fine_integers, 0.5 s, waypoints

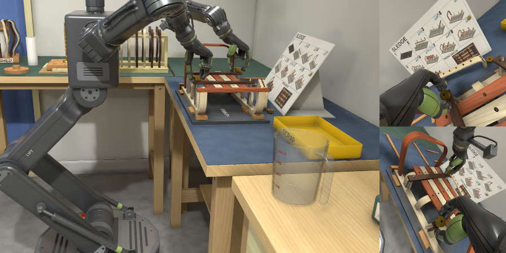R 372 -106 976, -1 0 -100, 87 50 -1, 33, tips 15 23 125, 24 71 126, 7 71 126, -10 40 66, -21 39 59. L 571 63 975, 0 0 -100, -100 -1 0, 33, tips 15 -23 124, 24 -70 125, 7 -71 125, -10 -41 66, -22 -39 59. Base. Camera 120 -1477 1264, 16 93 -33, 99 -16 4
37236,-10559,97627,-15755,-27134,80,3336,1478,2258,12459,2386,7082,12566,666,7106,12567,-982,3994,6588,-2143,3923,5935,57132,6261,97500,-22272,22142,69,3333,1498,-2261,12434,2371,-7050,12534,659,-7136,12515,-1001,-4051,6560,-2160,-3909,5939,0,0,0

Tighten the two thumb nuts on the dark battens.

37372,-10763,97599,-4561,-31098,82,3369,1488,2232,12476,2385,7066,12564,668,7113,12563,-992,3985,6624,-2135,3943,5969,57106,6097,97517,-28917,12294,53,3320,1518,-2293,12434,2373,-7043,12536,660,-7167,12554,-986,-4094,6512,-2062,-3878,5964,7,2,0
